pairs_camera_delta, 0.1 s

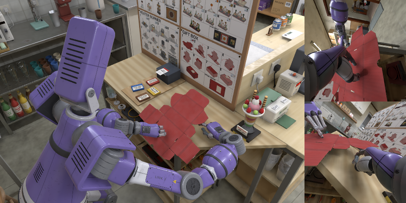R 278 169 1205, -11 39 91, -34 -88 33, 0, tips 33 78 95, 29 110 121, 5 40 64, -10 38 59. L 43 161 1238, 52 10 85, -85 -6 53, 16, tips 13 -25 123, 16 -69 124, 6 -44 71, -10 -40 63. Base. Camera 1800, -6 -75 -66

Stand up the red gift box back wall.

R: position x=-12 y=-11 z=+15 rotation rx=+0.1 ry=-0.3 rz=-0.4 grip=+1 thumb thumb_x=+0 thumb_y=+0 thumb_z=+0 index index_x=+0 index_y=+0 index_z=+0 middle middle_x=+0 middle_y=-1 middle_z=+1 ring ring_x=+0 ring_y=+0 ring_z=+0 | L: position x=+2 y=+2 z=+7 rotation rx=+0.0 ry=-0.3 rz=+0.1 grip=+1 thumb thumb_x=+2 thumb_y=+2 thumb_z=+1 index index_x=+0 index_y=-2 index_z=+1 middle middle_x=+0 middle_y=+0 middle_z=-2 ring ring_x=+0 ring_y=+0 ring_z=-2 | base forward=+0 left=+0 turn_left=+0.0
